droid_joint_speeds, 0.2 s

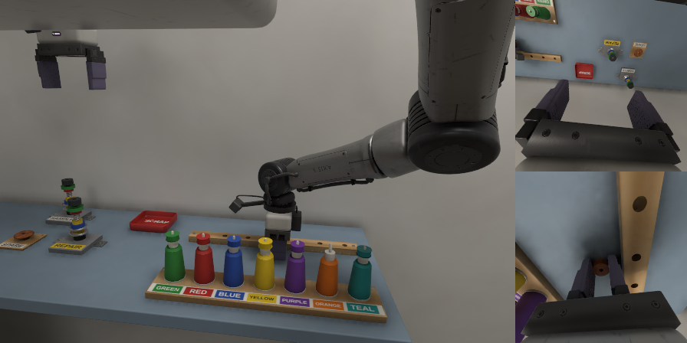R joints 46 23 -86 76 -127 68 -35, 472 -111 16, 0 0 -100, 100 8 0, 24. L joints 72 66 -74 127 -96 94 -121, 405 302 368, 0 0 -100, 0 100 0, 94. Torso joints 593. Base. Camera -161 -188 378, 94 19 -27, 20 -98 2

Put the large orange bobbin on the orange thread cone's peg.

[0.07, 0.13, -0.03, 0.27, 0.03, 0.10, -0.09, 0.80, 0.00, -0.01, 0.00, 0.00, 0.00, 0.00, 0.00, 0.00, 0.000, 0.000, 0.000, 0.00]
